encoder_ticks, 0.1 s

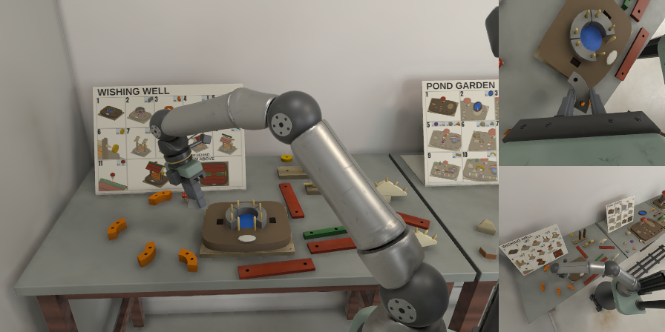R joints 13 39 5 72 -10 84 104, 587 -123 1030, -28 -7 -96, -91 35 24, 27. Torso joints 519. Camera 71 585 1611, 40 -78 -48, -89 -45 -1
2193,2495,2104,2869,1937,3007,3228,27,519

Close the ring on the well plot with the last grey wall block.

2177,2485,2071,2892,1932,3025,3311,15,519
